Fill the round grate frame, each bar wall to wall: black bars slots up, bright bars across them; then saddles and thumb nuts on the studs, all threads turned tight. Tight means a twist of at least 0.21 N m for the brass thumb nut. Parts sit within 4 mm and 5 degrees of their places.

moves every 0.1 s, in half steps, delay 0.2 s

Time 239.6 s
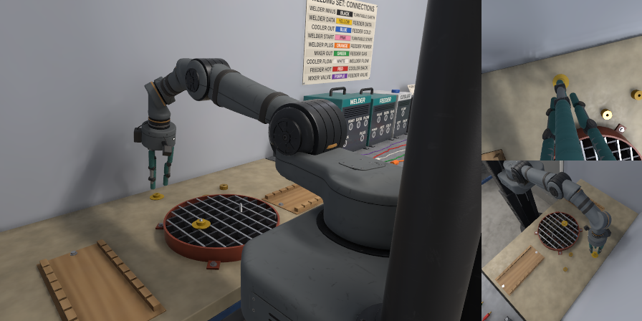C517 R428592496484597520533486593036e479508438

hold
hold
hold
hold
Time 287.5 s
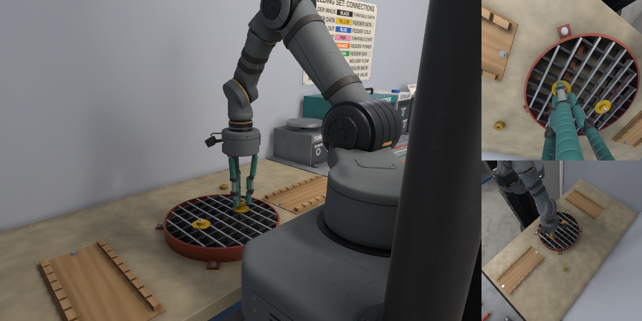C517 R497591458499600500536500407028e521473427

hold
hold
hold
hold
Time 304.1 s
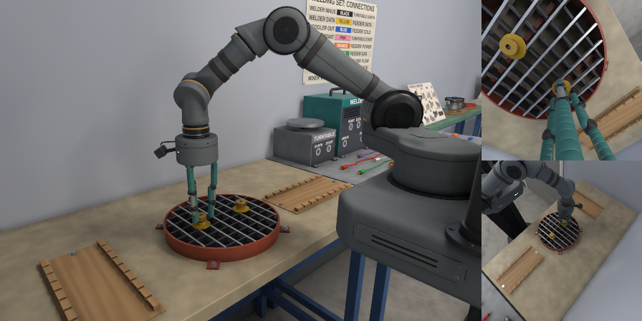C517 R471589435500600500571500430038e521484432

R500500500499390498500
R500500500499390498500e503506501
R500502500498390501500
R500500500498390501500
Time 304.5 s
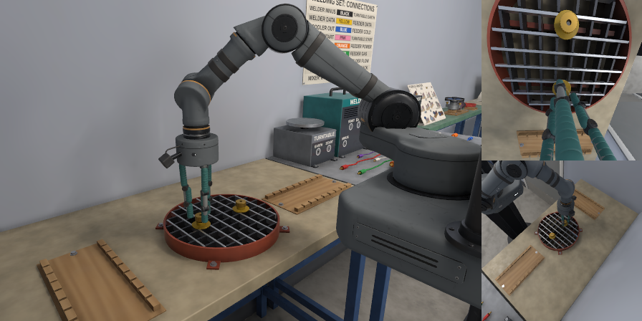C517 R471589435500600500600500507038e520483432

R500500500500390500500
R500500500500390500500
R500500500500392500500
R500500500500390500500
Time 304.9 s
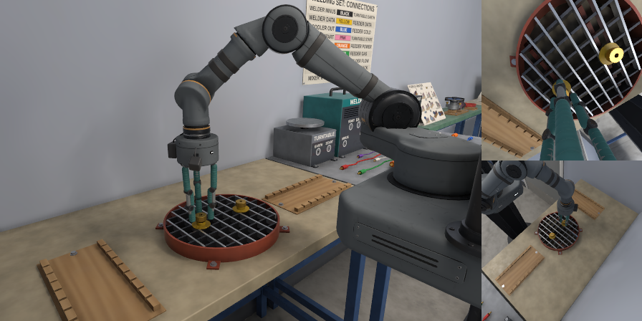C517 R471590435500600500561500579038e520483432

R500500500499390498500
R500500500499390498500
R500500500500390500500
R500500500500390500500
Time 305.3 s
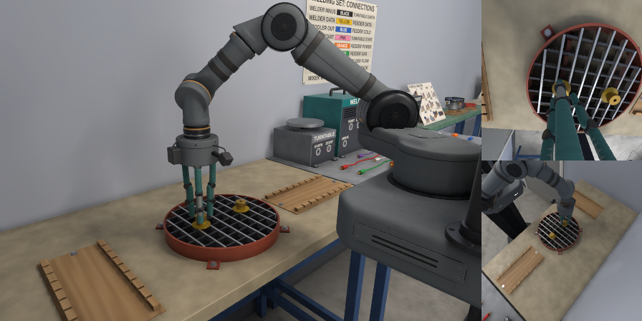C517 R471590435500600500492500600038e519482432

R500500500500390500500
R500500500500390500500
R500500500500390500500e500504500
R500500500500390500500
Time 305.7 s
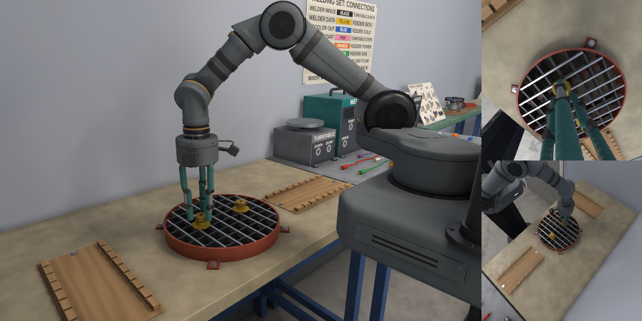C517 R471590435500600500420500560038e519481432

R500500500500390500500
R500500500500390500500
R500500500500398500462
R500500500500430500500
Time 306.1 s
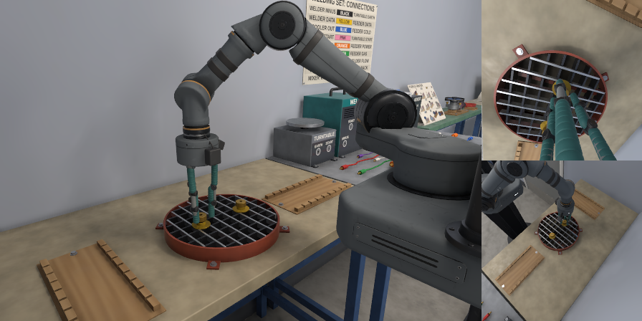C517 R471590435500600500405500469038e519481432

R500500500500468500500
hold
hold
hold
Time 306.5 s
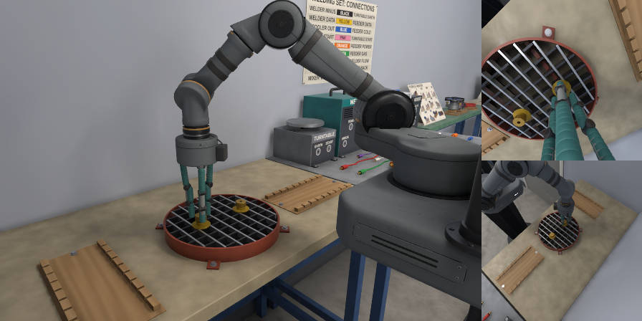C517 R471590435500600500434500425030e518481431

hold
R500500500500548500500
R500500500500594500500
R500500500502610499500e506506499
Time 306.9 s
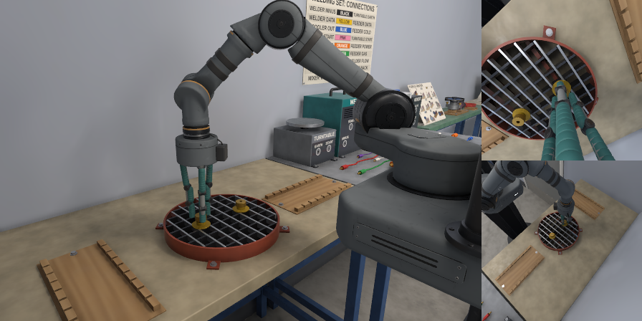C517 R471590435500600500434500424029e518481431

R500500500502610499500
R500500500500610500500
R500500500500612500500
R500500500500612500500
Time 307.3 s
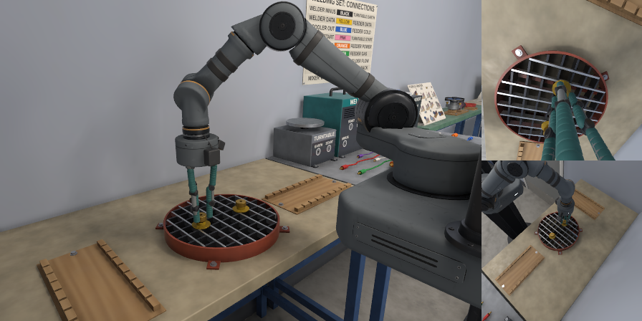C517 R471590435500600500400500492029e519482431

R500500500500610500500
R500500500500610500500
R500500500500612500500
R500500500502610499500
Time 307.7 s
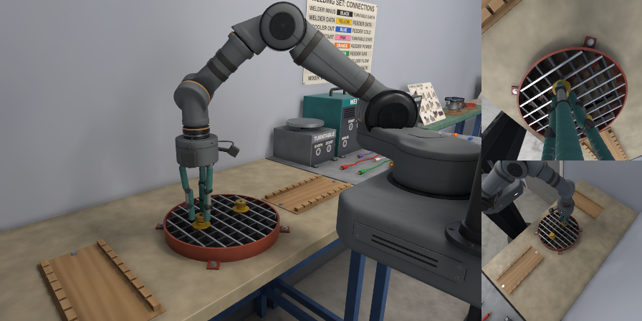C517 R471590435500600500429500570029e519482432

R500500500502610499500e506508499
R500500500500612500500
R500500500501610502500
R500500500500612500500
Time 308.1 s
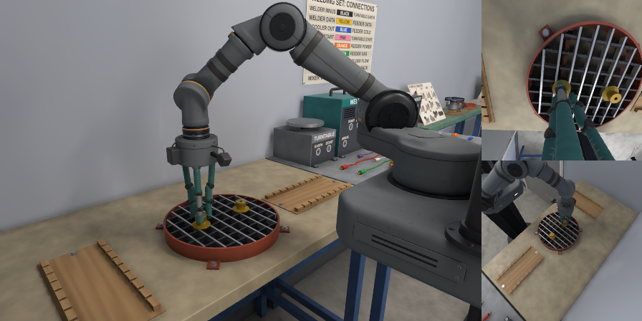C517 R471590435500600500506500600029e519483432

R500500500500612500500
R500500500502610499500
R500500500500610500500
R500500500500610500500
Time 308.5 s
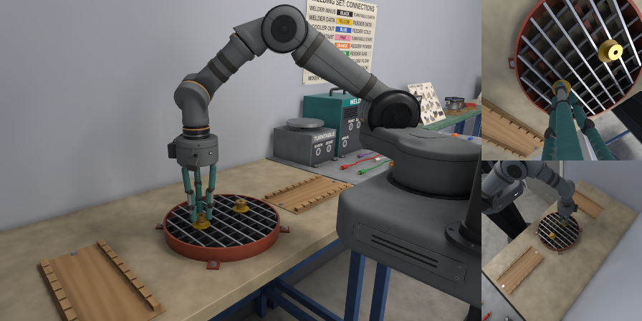C517 R471590435500600500579500561029e520483432

R500500500502612499500
R500500500502610499500e504506498
R500500500502610499500
R500500500502610499500
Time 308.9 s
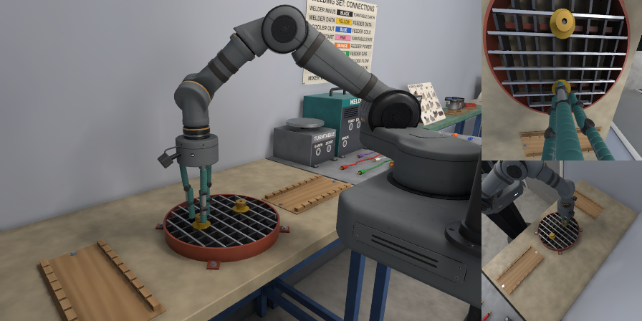C517 R471590435500600500598500480029e520483432

R500500500502610499500
R500500500502610499500
R500500500500596500510
R500500500500518500509
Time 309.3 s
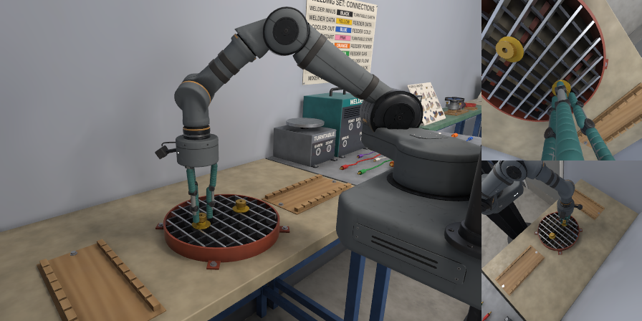C517 R471590435500600500551500414029e521484432

R500500500502432499500e499506498
R501500502502396499500
R501500502500390500500
R500500500497388499500
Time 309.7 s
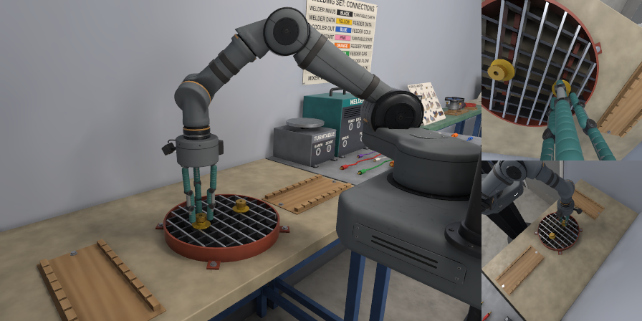C517 R471590435500600500537500407038e521485432

R500500500499388498500
R500500500500390500500
R500500500500390500500
R500500500500392500500
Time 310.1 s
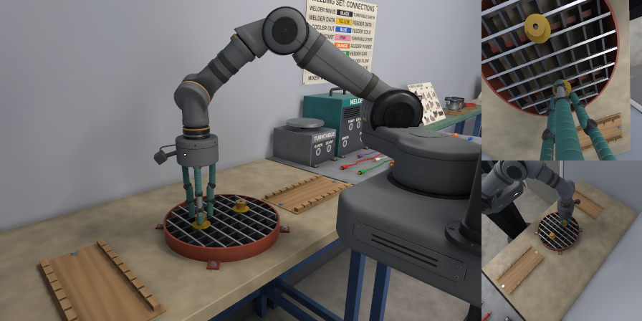C517 R471590435500600500594500467038e520484432

R500500500500392500500
R500500500500390500500
R500500500499390498500e500502500
R500500500499390498500
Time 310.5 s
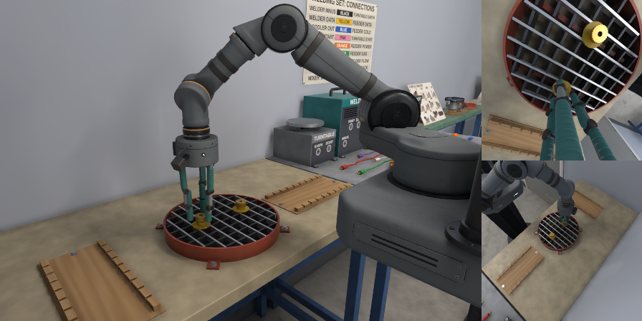C517 R471590435500600500588500548038e520483432

R500500500500390500500
R500500500500390500500
R500500500499392498500
R500500500499392498500
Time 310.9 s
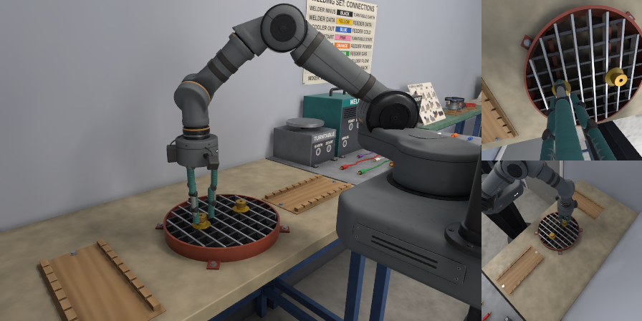C517 R471590435500600500521500598038e520483431

R500500500500390500500
R500500500500390500500
R500500500500390500500e503506501
R500500500500390500500
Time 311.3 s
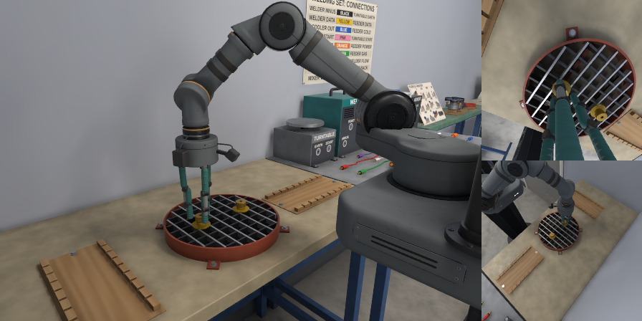C517 R471590435500600500441500581038e519482431

R500500500500390500500
R500500500499390498500
R500500500499390498500
R500500500500390500500
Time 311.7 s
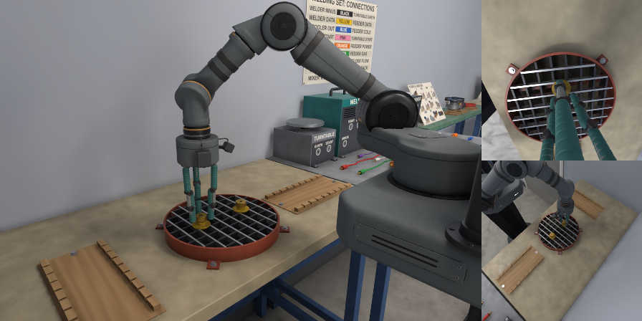C517 R471590435499600500400499509038e519482431

R500500500500398500462
R500500500500432500500
R500500500500468500500
hold
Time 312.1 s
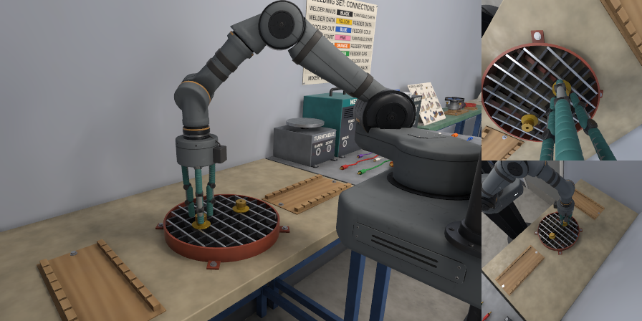C517 R471590435500600500426500433036e518481431

hold
R500500500500500500500
hold
hold
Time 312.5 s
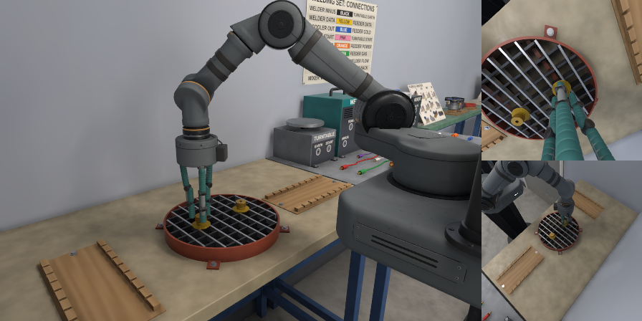C517 R471590435500600500436500423029e518481431

R500500500500548500500
R500500500500596500500
R500500500500610500500e505506502
R500500500500610500500
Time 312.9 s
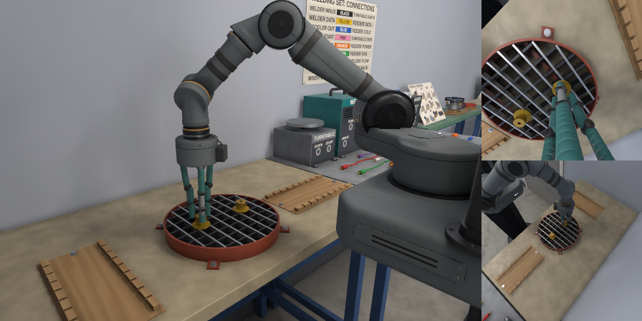C517 R471590435500600500425500434028e518481431

R500500500500610500500
R500500500502612499500
R500500500502610499500
R500500500500610500500
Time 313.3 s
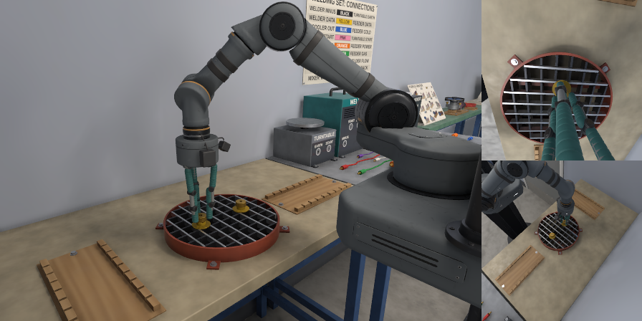C517 R471590435500600500401500512028e519482432

R500500500500612500500
R500500500502612499500
R500500500500612500500e503506501
R500500500500612500500
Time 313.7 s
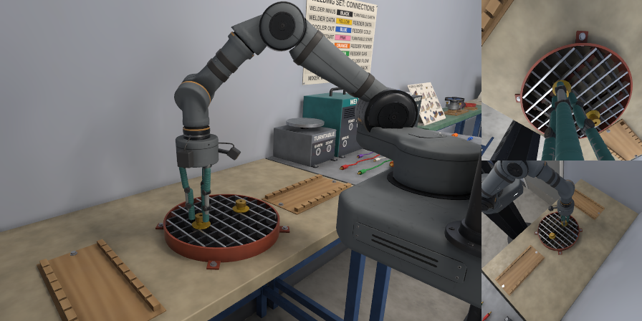C517 R471590435500600500444500583028e519482432

R500500500500612500500
R500500500500610500500
R500500500500610500500
R500500500500612500500e503506501
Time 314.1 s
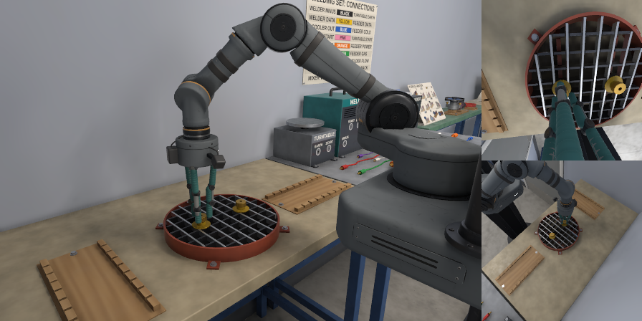C517 R471590435500600500526500597028e519483432

R500500500500612500500
R500500500500612500500
R500500500500610500500
R500500500500612500500
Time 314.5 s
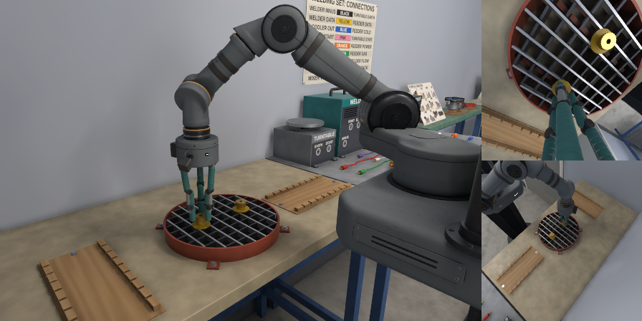C517 R471590435500600500590500544028e520483432

R500500500502612499500e504506498
R500500500502612499500
R500500500500610500500
R500500500500610500500
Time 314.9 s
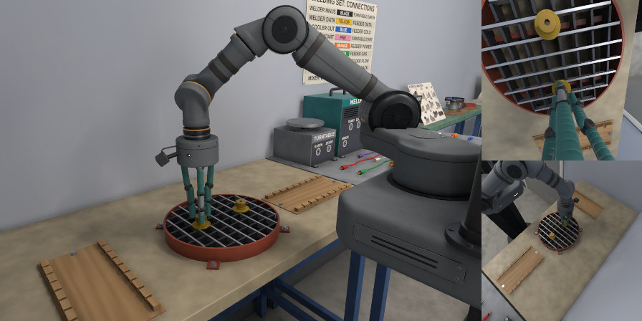C517 R471590435500600500592500461028e520484432

R500500500500612500500
R500500500500596500510
R500500500500516500500
R500500500500434500500e500502500
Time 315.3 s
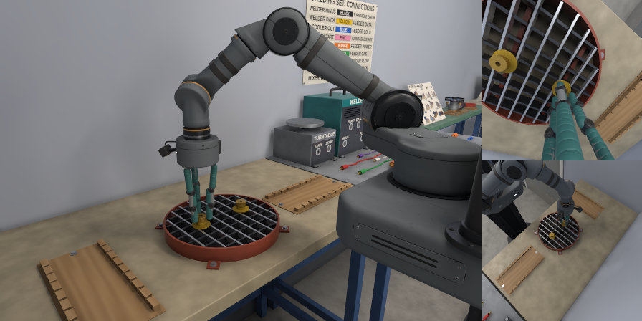C517 R471590435500600500531500405028e521484432

R500500500500396500500
R500500500500388500500
R500500500500390500500
R500500500500390500500
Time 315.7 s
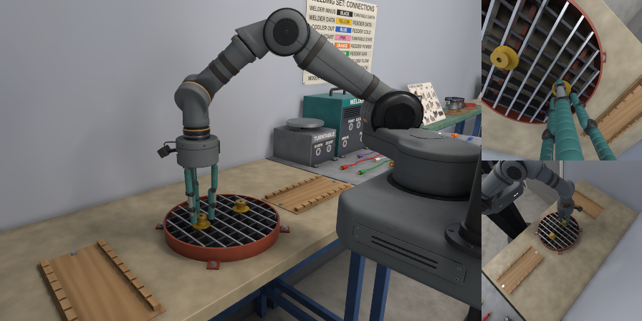C517 R471590435500600500556500417038e521485432

R501500502500390500500
R500500500500390500500
R500500500500390500500
R500500500499390498500e498502501
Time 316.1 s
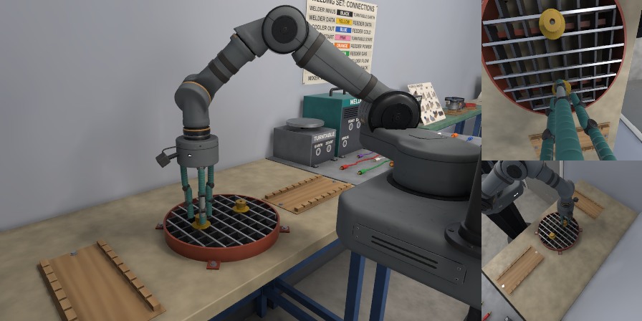C517 R471590435500600500599500487038e520483432

R500500500499390498500
R500500500500390500500
R500500500500390500500
R500500500500390500500
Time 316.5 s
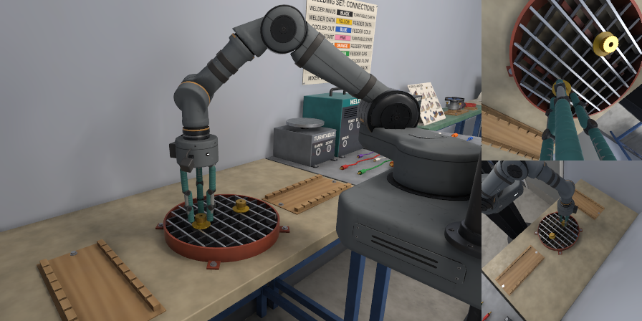C517 R471590435500600500575500566038e519483432

R500500500500390500500
R500500500499390498500
R500500500499390498500e503504501
R500500500500390500500
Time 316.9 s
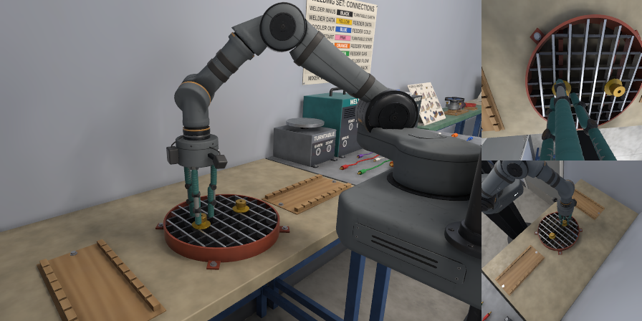C517 R471590435500600500500500600038e519482431

R502500499500390500500
R500500500500390500500
R498502501499390498500
R500500500499392498500
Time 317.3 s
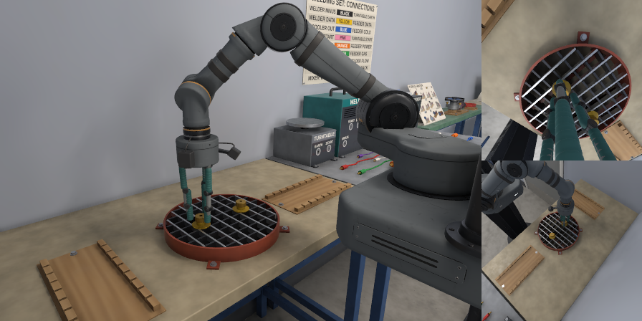C517 R471590435500600500425500566038e519482431

R500500500500392500500
R500500500500390500500
R500500500500390500500
R500500500500396500462
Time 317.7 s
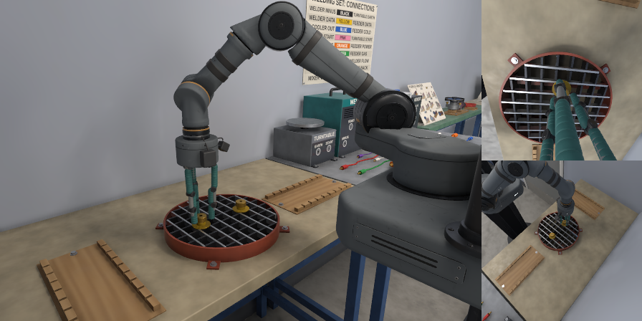C517 R471590435500600500401500488038e518482431

R500500500500432500500
R500500500500470500500
R500500500500490500500
hold
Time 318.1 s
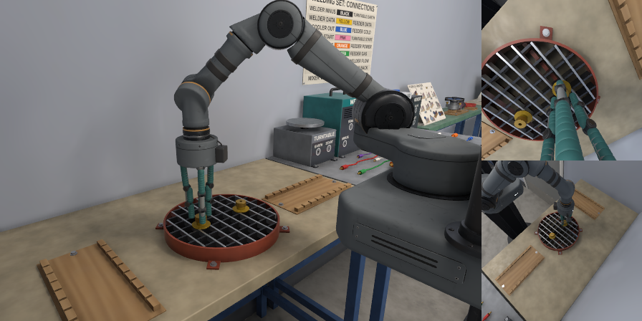C517 R471590435500600500433500426031e518481431

hold
R500500500500548500500e507504501
R500500500500596500500
R500500500500610500500
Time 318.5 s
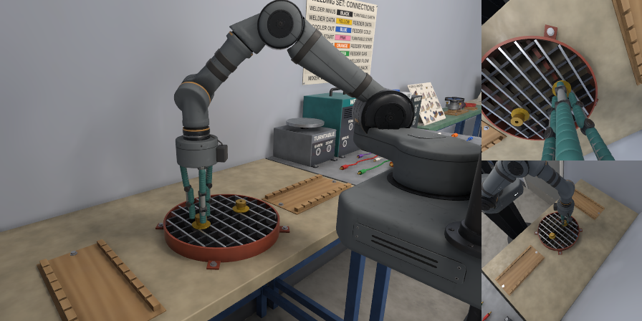C517 R471590435500600500436500423028e518481431

R500500500500610500500
R500500500502612499500
R500500500502612499500
R500500500500612500500
